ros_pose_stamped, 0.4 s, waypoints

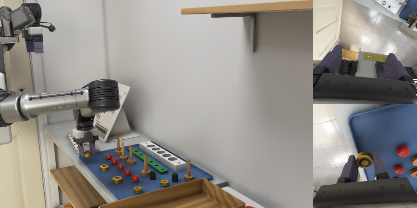R 368 -200 52, 1 0 -100, 99 -16 1, 35. L 309 140 468, 0 0 -100, 0 -100 0, 94. Base. Camera -292 -1592 596, 58 78 -22, 80 -60 -3
right_pose: {position: {x: 0.3676, y: -0.2005, z: 0.0524}, orientation: {x: 0.763, y: 0.646, z: 0.001, w: 0.003}}
right_gripper: {position: 0.0349}
left_pose: {position: {x: 0.3089, y: 0.1401, z: 0.4684}, orientation: {x: 1.000, y: 0.000, z: 0.000, w: 0.000}}
left_gripper: {position: 0.0940}
base: {forward: 0.0000, left: 0.0000, turn_left: 0.000}

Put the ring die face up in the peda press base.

right_pose: {position: {x: 0.3577, y: -0.1065, z: 0.0635}, orientation: {x: 0.776, y: 0.631, z: -0.002, w: -0.001}}
right_gripper: {position: 0.0000}
left_pose: {position: {x: 0.3092, y: 0.1403, z: 0.4683}, orientation: {x: 1.000, y: 0.000, z: 0.000, w: 0.000}}
